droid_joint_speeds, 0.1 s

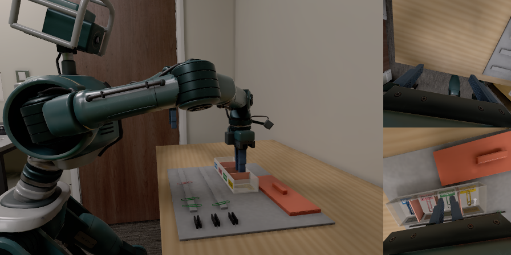R joints 103 19 -106 79 -76 81 -124, 520 -71 51, 1 -1 -100, 3 -100 1, 16. L joints 102 70 -79 125 -74 105 -123, 344 282 146, 0 0 -100, 0 -100 0, 110. Torso joints 266. Base. Camera 258 -800 305, 15 98 -16, 99 -16 -2

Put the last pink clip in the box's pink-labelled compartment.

[0.19, 0.30, 0.10, 0.94, 0.00, 0.01, 0.38, 0.80, 0.00, 0.00, 0.00, -0.01, 0.00, 0.00, -0.01, 0.00, 0.000, 0.000, 0.000, 0.00]
